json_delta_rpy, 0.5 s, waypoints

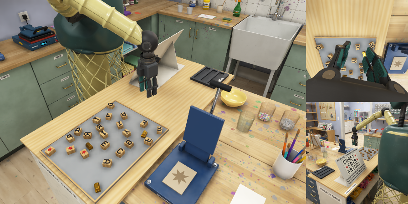R 722 -370 205, -1 1 -100, 95 -32 -1, 46. Base. Camera 1212 -1014 770, -46 64 -62, 81 58 0

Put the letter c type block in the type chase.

{"arm": {"position": {"x": 29.2, "y": -126.7, "z": -70.0}, "rotation": {"roll": -0.3, "pitch": -0.2, "yaw": -37.8}}, "base": {"forward": 0.2, "left": 0.0, "turn_left": 0.0}}
